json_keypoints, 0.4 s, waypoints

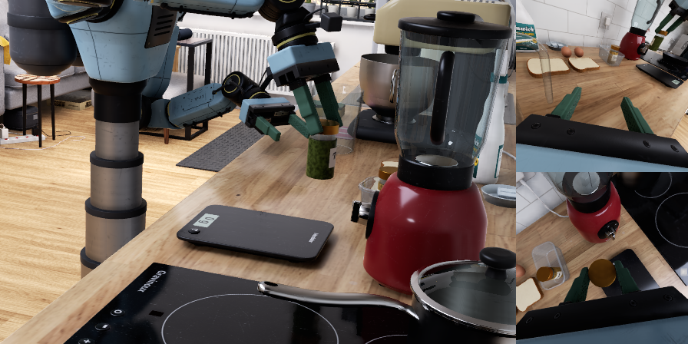R 555 -439 1103, 45 -18 -88, -37 -93 0, 45. L 408 -14 977, 74 -62 -26, -64 -77 1, 72. Camera 770 -1603 1368, -25 93 -28, 96 28 7
{"right": {"points": [501.5, -417.6, 1208.2, 567.3, -408.3, 1103.1, 543.4, -469.0, 1103.0]}, "left": {"points": [318.8, 59.8, 1007.7, 378.6, -49.9, 977.3, 437.4, 21.3, 976.5]}}

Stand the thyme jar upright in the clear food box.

{"right": {"points": [616.0, -304.7, 1209.6, 679.1, -294.2, 1104.4, 663.5, -347.3, 1104.2]}, "left": {"points": [318.7, 60.1, 1007.8, 378.5, -49.7, 977.5, 437.3, 21.4, 976.6]}}
